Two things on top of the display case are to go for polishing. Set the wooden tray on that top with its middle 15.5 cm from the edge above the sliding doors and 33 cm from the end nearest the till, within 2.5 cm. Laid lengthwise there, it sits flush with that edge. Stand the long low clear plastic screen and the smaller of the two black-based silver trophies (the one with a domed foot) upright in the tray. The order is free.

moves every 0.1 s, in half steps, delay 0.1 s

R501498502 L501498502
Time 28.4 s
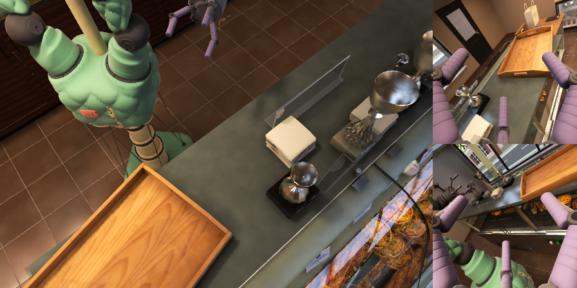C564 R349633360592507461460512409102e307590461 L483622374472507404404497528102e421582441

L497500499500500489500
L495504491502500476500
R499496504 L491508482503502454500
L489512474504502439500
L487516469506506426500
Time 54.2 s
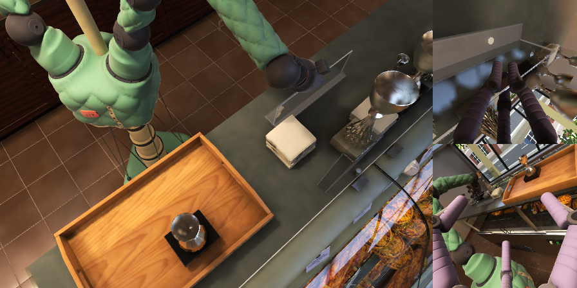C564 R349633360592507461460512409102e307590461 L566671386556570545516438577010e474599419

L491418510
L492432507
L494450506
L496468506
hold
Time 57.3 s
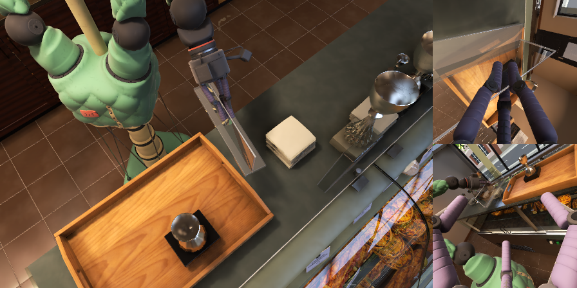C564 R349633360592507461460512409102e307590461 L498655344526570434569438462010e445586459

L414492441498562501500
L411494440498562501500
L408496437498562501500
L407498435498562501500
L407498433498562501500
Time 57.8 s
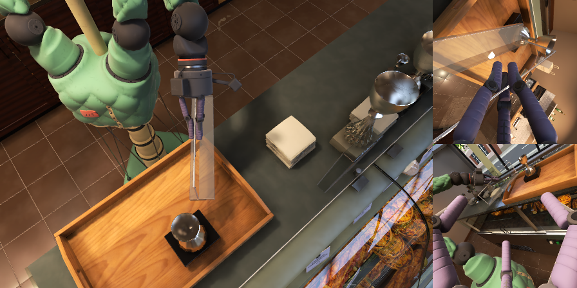C564 R349633360592507461460512409102e307590461 L479655330494570429545438435010e452586450

L408498433498562501500
L407500433498562501500
L407500433498562501500
L407500433498562501500
L407500433498560501500
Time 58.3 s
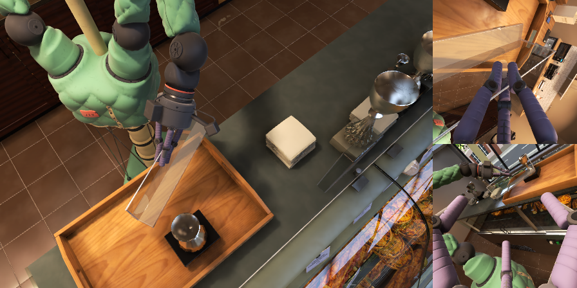C564 R349633360592507461460512409102e307590461 L459656315463570439511438422010e460589431

L415518441501554502500
L430542452501544502500
L453566470498530501500
L476574487498516501500
L492566501
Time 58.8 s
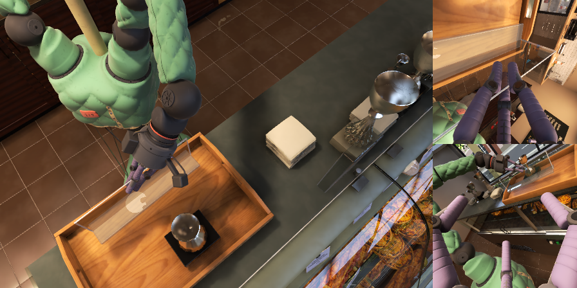C564 R349633359592507461460512409102e307590461 L444665303444569455484438423010e463595412

L499550504
L501536504
L499530503
L499520503
hold
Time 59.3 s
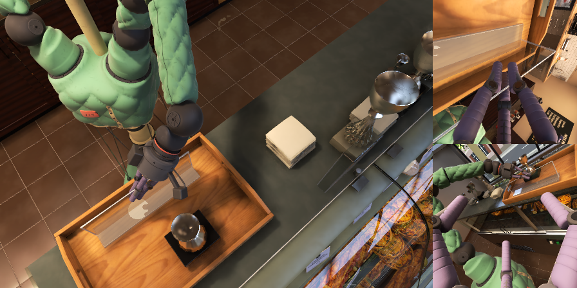C564 R349633360592507461460512409102e307590461 L444676303443569456483438424010e464597408

hold
hold
L498500505500500500540
L499500504500500500540
L499500503500500500540
L499500503500500500540
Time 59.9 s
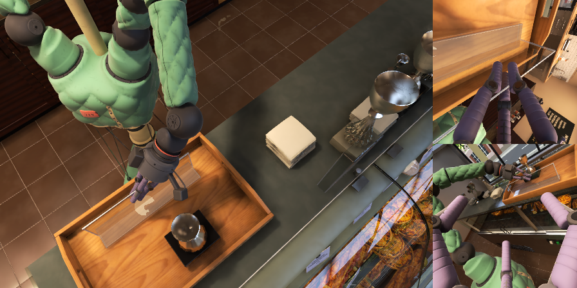C564 R349633360592507461460512409102e307590461 L444677303443570456483438423014e464597408

L499498503500500500540
L499496504500500500526
hold
hold
L499496503
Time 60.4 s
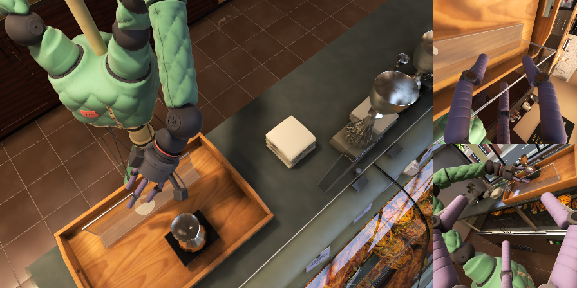C564 R349633360592507461460512409102e307590461 L444677303443570456483438423055e464597408

hold
L501488504
L507472508
L514448516498498501500
L522426526498496501500
L528412539498492501525
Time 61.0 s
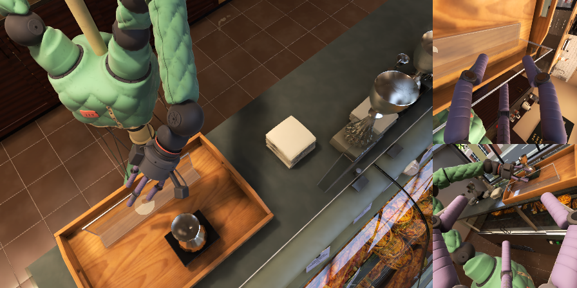C564 R349633360592507461460512409102e307590461 L446672304443569455484438423055e464595412

L532406554499486503500
L530410568497478503500
L528416579495470504500
L525428584495466504500
L523438583496468506500
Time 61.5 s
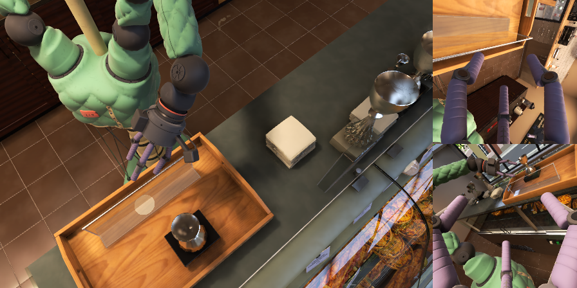C564 R349633360592507461460512409102e307590461 L452654317450567446497436424079e458588434

L519450572497472503500
L513460555497478503500
L509472537498484501500
L505484521
L504492511500496500500
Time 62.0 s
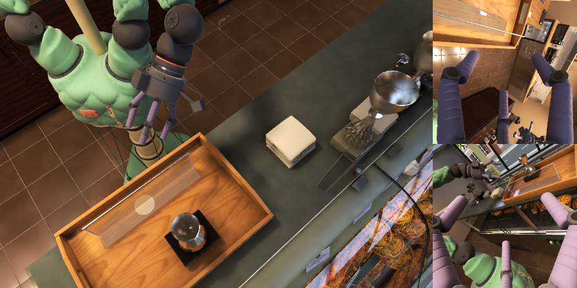C564 R348633360592507461460512409102e307590461 L456645330459564435512434426080e452586450

hold
hold
hold
hold
hold
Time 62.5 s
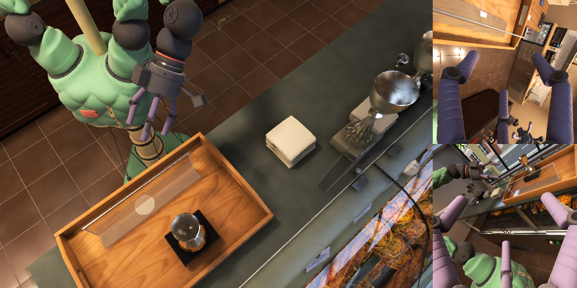C564 R349633360592507461460512409102e307590461 L456645331460564435513434426080e452586451

hold
hold
hold
hold
hold
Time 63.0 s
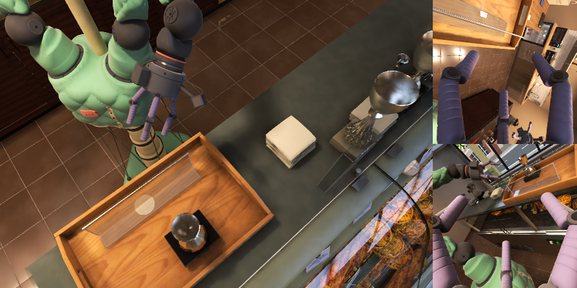C564 R349633360592507461460512409102e307590461 L456644331460564435513434426080e452586451

done
